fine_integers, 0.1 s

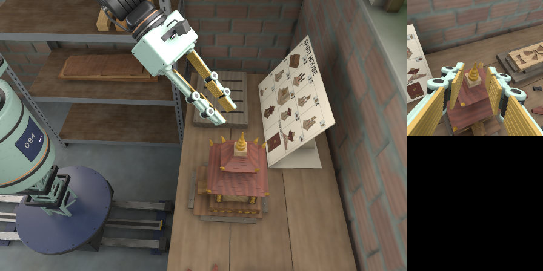R 814 -97 391, 66 -37 -66, -50 -87 -1, 40. Camera 812 -578 941, -5 59 -81, 100 6 -2
81426,-9688,39121,25939,-6980,11832,3953

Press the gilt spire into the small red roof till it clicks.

79491,-8614,41666,25949,-7017,11723,3953
